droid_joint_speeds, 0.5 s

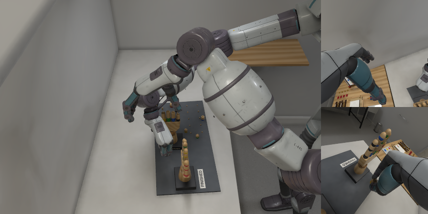R joints 78 17 -74 59 101 -73 -73, 767 38 155, 1 0 -100, -26 97 -1, 3, tips 21 40 153, 24 73 155, 9 54 83. L joints 87 33 -42 90 49 -101 35, 804 204 570, 0 0 -100, -100 0 0, 119, tips 22 14 152, 30 -130 154, 6 -130 154. Torso joints 554. Base. Camera 841 861 1215, -6 -72 -69, -99 14 -5

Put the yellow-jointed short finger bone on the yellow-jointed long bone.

[0.09, 0.46, 0.07, 0.56, -0.04, 0.11, 0.61, 1.00, 0.000, 0.000, 0.000, 0.001, 0.002, 0.001, 0.000, 0.004, -0.009, 0.01, 0.00, 0.00, 0.00, 0.00, -0.01, 0.00, 0.00, 0.000, 0.000, 0.000, 0.000, 0.000, 0.000, 0.000, 0.000, 0.000, -0.002, 0.000, 0.000, 0.000]
